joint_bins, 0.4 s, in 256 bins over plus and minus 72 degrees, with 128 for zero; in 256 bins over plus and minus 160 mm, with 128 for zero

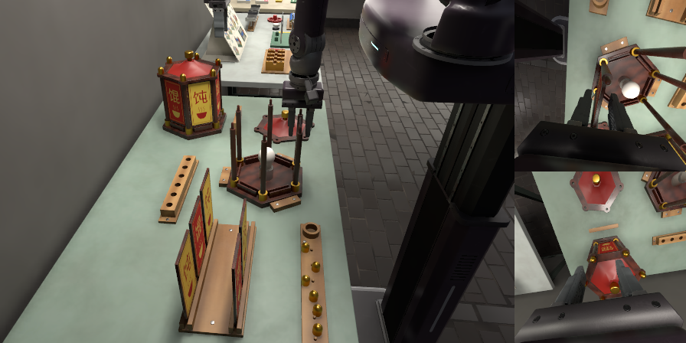R joints 29 56 5 76 0 42 -28, 497 -437 318, 1 0 -100, 3 100 0, 55. L joints -55 53 31 92 2 4 -39, 258 -94 172, 0 0 -100, 100 -3 0, 32. Torso joints 981. Base. Camera 324 734 646, 4 -80 -59, -100 -6 1

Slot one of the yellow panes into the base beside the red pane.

128 128 128 128 128 128 128 149 135 110 127 142 123 133 126 94 128 128 128 128
